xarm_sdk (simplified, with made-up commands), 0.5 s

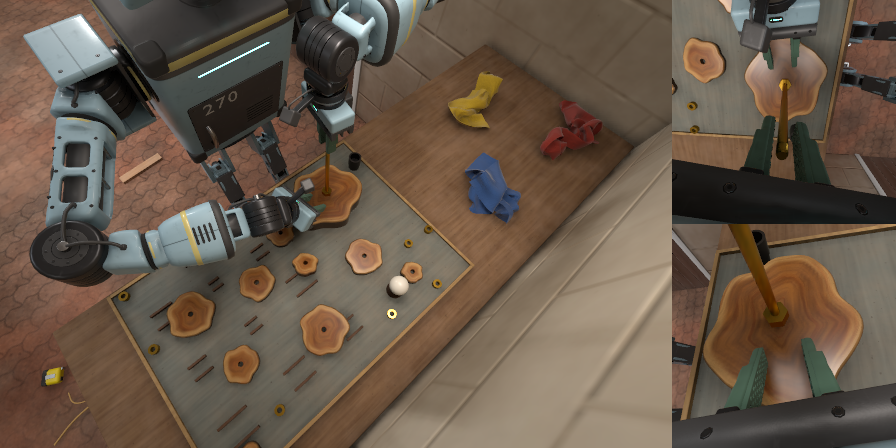R 395 -1 68, -11 70 -71, 99 16 1, 36. L 385 46 265, 2 0 -100, -99 16 -2, 20. Base. Camera 706 -228 794, -29 29 -91, 64 76 4
right.set_servo_cartesian([394.9, -1.1, 67.6, 179.5, -45.1, 99.6])
right.set_gripper_position(281)
left.set_servo_cartesian([384.8, 46.2, 265.3, -179.1, 0.3, -99.4])
left.set_gripper_position(151)
base.move(0.0, 0.0, 0.0)

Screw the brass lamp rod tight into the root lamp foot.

right.set_servo_cartesian([394.3, -1.1, 62.7, 179.5, -44.7, 99.4])
left.set_servo_cartesian([384.7, 46.0, 265.4, -179.3, -0.4, -35.5])
base.move(0.1, 0.0, 0.0)
